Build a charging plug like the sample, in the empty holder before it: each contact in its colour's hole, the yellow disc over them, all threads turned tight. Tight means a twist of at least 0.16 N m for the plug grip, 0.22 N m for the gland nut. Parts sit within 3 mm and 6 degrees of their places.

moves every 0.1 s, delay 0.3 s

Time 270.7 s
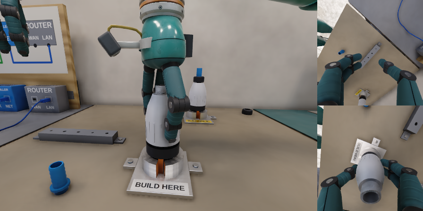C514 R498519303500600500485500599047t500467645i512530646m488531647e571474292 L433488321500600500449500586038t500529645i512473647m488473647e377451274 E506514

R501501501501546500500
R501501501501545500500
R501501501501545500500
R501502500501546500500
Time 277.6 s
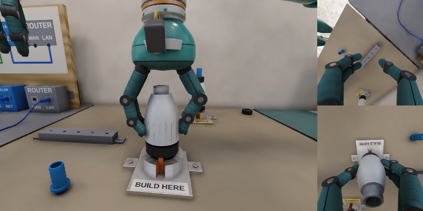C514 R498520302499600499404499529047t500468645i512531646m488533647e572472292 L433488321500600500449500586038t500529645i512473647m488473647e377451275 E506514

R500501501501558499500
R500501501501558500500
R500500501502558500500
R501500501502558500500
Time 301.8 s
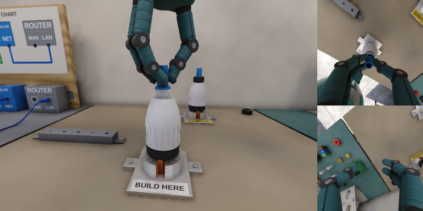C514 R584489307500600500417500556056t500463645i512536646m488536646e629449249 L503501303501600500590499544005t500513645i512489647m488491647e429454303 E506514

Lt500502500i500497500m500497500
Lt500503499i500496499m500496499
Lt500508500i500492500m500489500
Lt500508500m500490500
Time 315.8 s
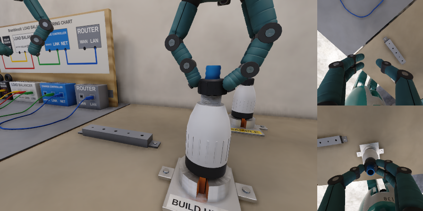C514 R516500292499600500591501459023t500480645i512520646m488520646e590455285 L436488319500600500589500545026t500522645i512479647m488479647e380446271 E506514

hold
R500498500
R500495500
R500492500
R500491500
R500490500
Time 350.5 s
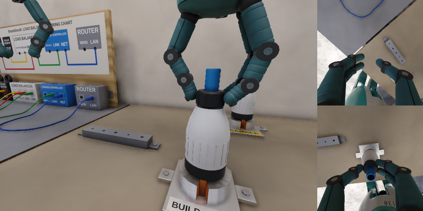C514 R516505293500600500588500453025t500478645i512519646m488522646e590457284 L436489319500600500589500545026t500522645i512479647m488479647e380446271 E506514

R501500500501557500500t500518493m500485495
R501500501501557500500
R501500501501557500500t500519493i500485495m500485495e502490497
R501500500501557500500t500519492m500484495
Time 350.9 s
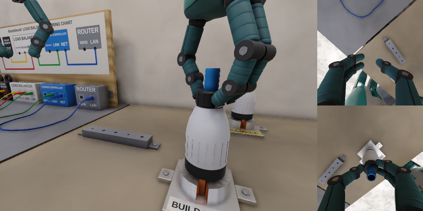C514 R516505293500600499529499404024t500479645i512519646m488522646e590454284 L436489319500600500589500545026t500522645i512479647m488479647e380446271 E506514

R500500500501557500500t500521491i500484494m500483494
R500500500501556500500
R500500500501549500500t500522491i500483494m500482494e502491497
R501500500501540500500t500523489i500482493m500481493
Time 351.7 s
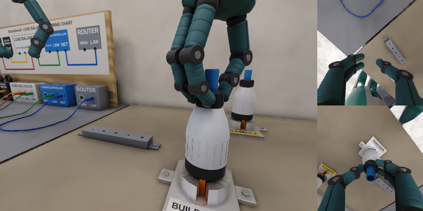C514 R517505292500600500406500465023t500479645i512519646m488521646e591448282 L435489319500600500589500545026t500522645i512479647m488479647e380446271 E506514

R500500500501523500500
R500500500500523500500e500493498
R501500500500523500500
R500500500500523500500
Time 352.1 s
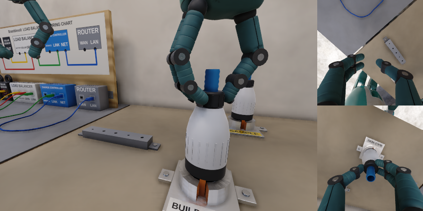C514 R517505292499600500400499500023t500479645i512519646m488521646e591447281 L436490319500600500589500545026t500522645i512479647m488479647e380447271 E506514

R500500500500523500500
R500500500500523500500
R500500500500523500500
R500500500500522499500
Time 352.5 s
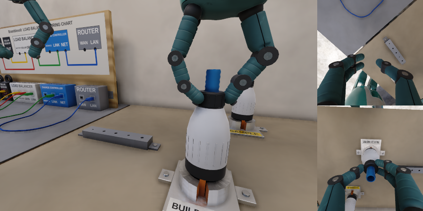C514 R517506292499600500406499533023t500479645i512519646m488521646e591445281 L436490319500600500589500545026t500522645i512479647m488479647e380447271 E506514

R500500500501517499500
R500500500501511500500
R501500500500509500500
R501500500500508500500
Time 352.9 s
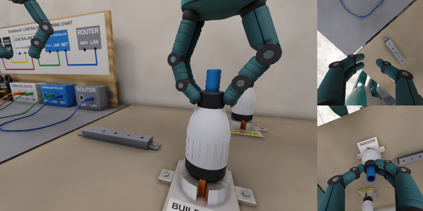C514 R516506292500600500421500561023t500479645i512518646m488521646e591444281 L436490319500600500589500545026t500522645i512479647m488479647e380447271 E506514

R500500501500508500500e500496499
R500500501500509500500
R500500500500498500500
hold
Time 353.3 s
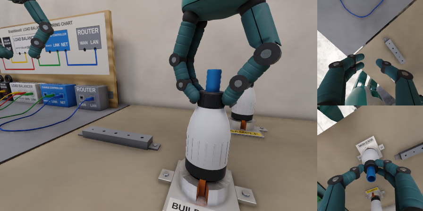C514 R516506292500600500428499570023t500479645i512518646m488522646e591443280 L435490319500600500589500545026t500522645i512479647m488479647e380447271 E506514

hold
hold
hold
R500500500500504500500
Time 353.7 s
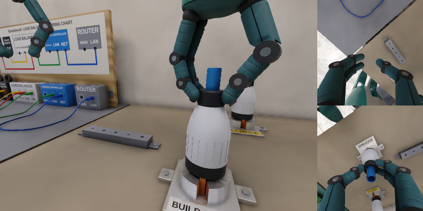C514 R516505292499600500428499569023t500479645i512518646m488521646e591442280 L436489319500600500589500545026t500522645i512479647m488479647e380446271 E506514

R500500500500507500500
R500500500500508500500
R500500500500506500500
R501500500500504500500
hold
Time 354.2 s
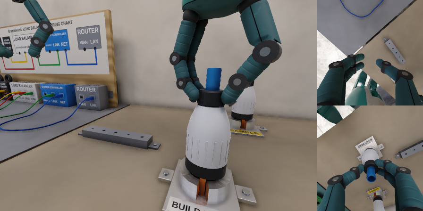C514 R516505292499600500432499573023t500479645i512518646m488522646e591442280 L436489319500600500589500545026t500522645i512479647m488479647e380446271 E506514

hold
R501500501500504500500
R501500501500508500500
R501500501500508500500i500484494m500479492
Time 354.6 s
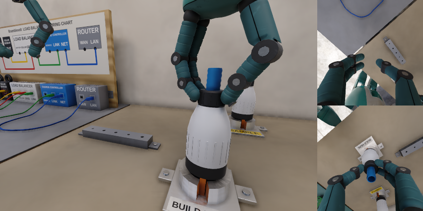C514 R516505292499600500435499576023t500479645i512518646m488522646e591442280 L436489319500600500589500545026t500522645i512479647m488479647e380446271 E506514

R500500501500506500500
hold
Ri500487495m500478491
hold
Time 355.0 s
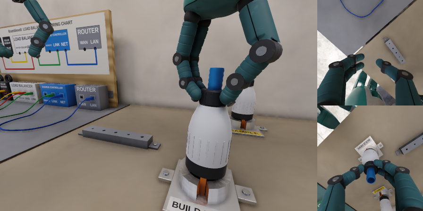C514 R516505292499600500442499581022t500480645i512515645m488522646e591442280 L436489319500600500589500545026t500522645i512479647m488479647e380446271 E506514

hold
R501500500500504499500
R501500500501507499500
R501500501500507500500
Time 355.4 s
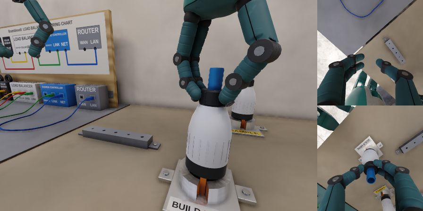C514 R516505292499600500443499582021t500480645i512515645m488522646e591442280 L436489319500600500589500545026t500522645i512479647m488479647e380446271 E506514

R501500501500506500500
R502500501500504500500
hold
hold
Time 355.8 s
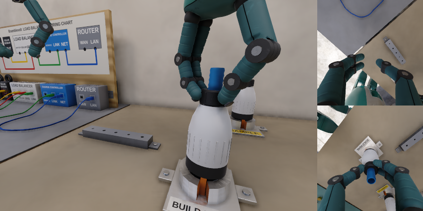C514 R516505292500600500450500587021t500480644i512514645m488523646e591441280 L436489319500600500589500545026t500522645i512479647m488479647e380446271 E506514

R502500501500510500500i500489496m500476491
R502500501500520500500
R502500501500524499500
R501500500500496500500
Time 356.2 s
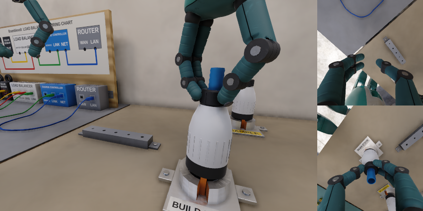C514 R516505292499600500455499589021t500480644i512514645m488523646e591441280 L436489319500600500589500545026t500522645i512479647m488479647e380446271 E506514

Ri500495498m500474490
Rt500523490i500496499m500472489
hold
hold
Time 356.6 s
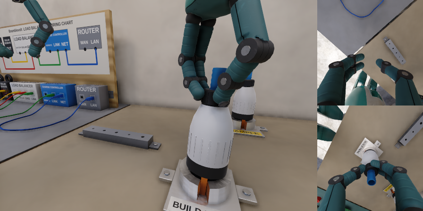C514 R516505292499600500460499591016t500482644i512509643m488523647e591441280 L436489319500600500589500545026t500522645i512479647m488479647e380446271 E506514

R502501502500506500500
R502501502500511500500
R502500501500511499500
R503501501500508499500i500498499m500471488
R503501501
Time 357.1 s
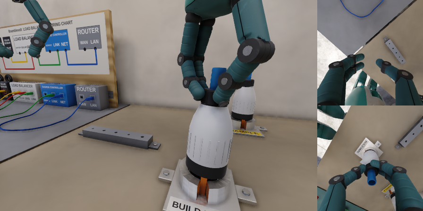C514 R516505292498600500465499594016t500483644i512508644m488524647e591441280 L436489319500600500589500545026t500522645i512479647m488479647e380446271 E506514

R503501501500502500500
hold
Rt500521490i500499500m500470487
R503501501500501499500
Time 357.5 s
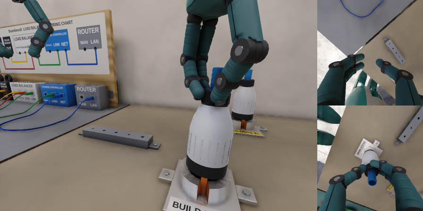C514 R516505292499600501474499596015t500483644i512508643m488524647e591441280 L436489319500600500589500545026t500522645i512479647m488479647e380446271 E506514

R503501501500504499500
R503501501500508499500
R503501501500508500500
R504501501500506500500i500501500m500469486
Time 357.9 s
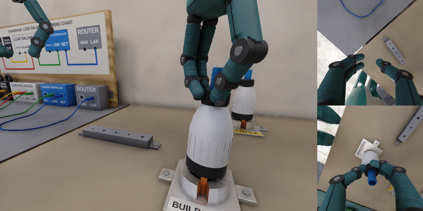C514 R515505292499600501476499597015t500483644i512508644m488524647e591441280 L435489319500600500589500545026t500522645i512479647m488479647e380446271 E506514

hold
R504501501499502499500
hold
hold
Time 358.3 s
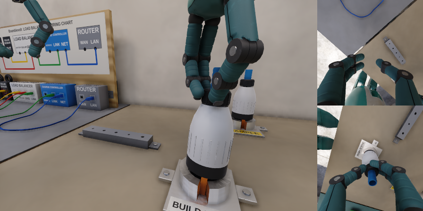C514 R515505292498600501483499599015t500483644i512508643m488524647e591440280 L436489319500600500589500545026t500522645i512479647m488479647e380446271 E506514

R501500500500500500500
hold
Rt500520491i500492496m500472488
hold
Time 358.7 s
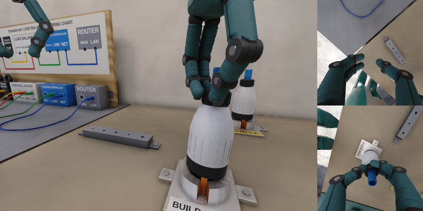C514 R515505292499600501483499598015t500483644i512508643m488524647e591441280 L436489319500600500589500545026t500522645i512479647m488479647e380446271 E506514

R500500500500500500500i500494497m500470487
Ri500499500m500469486
Ri500499499m500471487
hold
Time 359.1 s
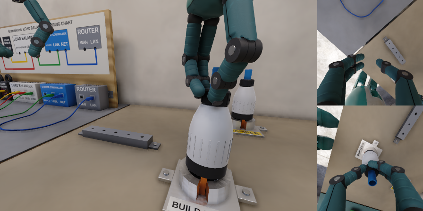C514 R515505292498600501482499598012t500484644i512502640m488524647e590441280 L436489319500600500589500545026t500522645i512479647m488479647e380446271 E506514

R500500500500500500500
hold
hold
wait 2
R503500500500502499500t500511496m500483494
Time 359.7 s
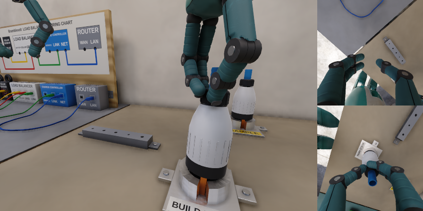C514 R515505292498600501481499598011t500484644i512501639m488524647e590441280 L436489319500600500589500545026t500522645i512479647m488479647e380446271 E506514

R505501501500504499500t500501500m500498500
Rt500499500i500501500m500501500
R504501501t500498500i500503501m500502500
Rt500497500i500505501m500502500
Rt500493500i500515504m500505500
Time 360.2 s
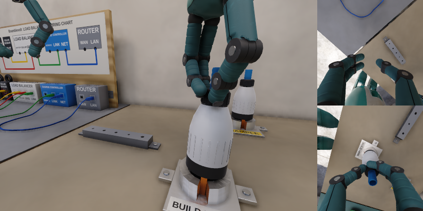C514 R515505292499600501483499599014t500482644i512500639m488527647e591441280 L435489319500600500589500545026t500522645i512479647m488479647e380446271 E506514

Rt500492500i500524506
Ri500531508
Rt500497501i500533508m500499500
Rt500498501i500526504m500496500
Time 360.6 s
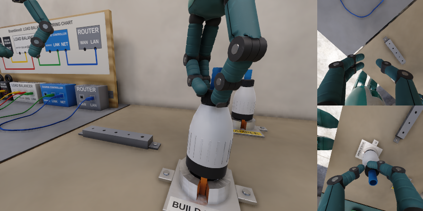C514 R515505291499600501484499599025t500476645i512505639m488531647e591440280 L436489319500600500589500545026t500522645i512479647m488479647e380446271 E506514

Ri500503501
R499496499i500492500
R500487500
R501478500i500493500
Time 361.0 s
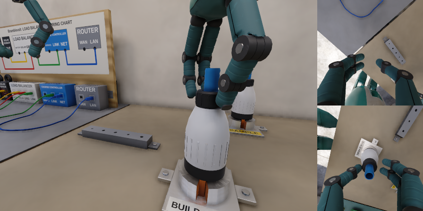C514 R516505292499600501484499599044t500472645i512538647m488529647e591441280 L435489319500600500589500545026t500522645i512479647m488479647e380446271 E506514

R501470499
R507465498
R519464495
R531466492499500500500
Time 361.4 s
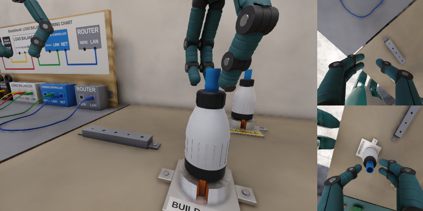C514 R516497292499600501484499599039t500472645i512528647m488528647e591437278 L436489319500600500589500545026t500522645i512479647m488479647e380446271 E506514

R540469490e531489473
R544472489499499499500e533490469
R545476489
R543484490
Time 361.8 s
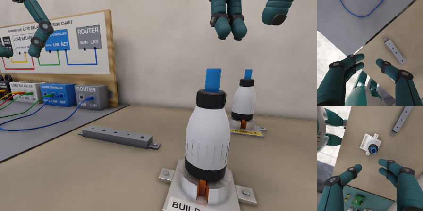C514 R529482289499600500484499599038t500472645i512527647m488528647e601432269 L436489319500600500589500545026t500522645i512479647m488479647e380446271 E506514

R536492492
R526501494
R514506497
R505507499
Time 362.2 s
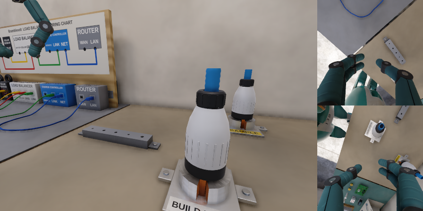C514 R546475285500600500483500599038t500472645i512527647m488528647e615431256 L436489319500600500589500545026t500522645i512479647m488479647e380446271 E506514

hold
R500501500
hold
hold
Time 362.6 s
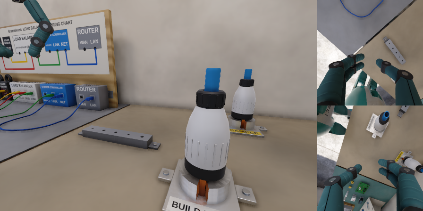C514 R550477284500600500483500599038t500472645i512527647m488528647e618433254 L435489319500600500589500545026t500522645i512479647m488479647e380446271 E506514

hold
hold
hold
hold
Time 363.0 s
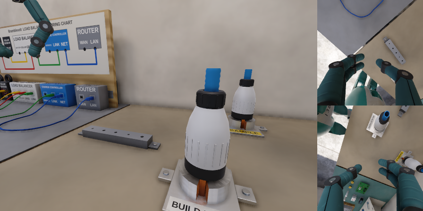C514 R550477284500600500483500599038t500472645i512527647m488528647e617433254 L436489319500600500589500545026t500522645i512479647m488479647e380446271 E506514

hold
hold
hold
hold
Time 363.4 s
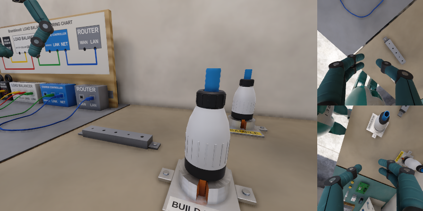C514 R550477284500600500483500599038t500472645i512527647m488528647e617433254 L436489319500600500589500545026t500522645i512479647m488479647e380446271 E506514

done
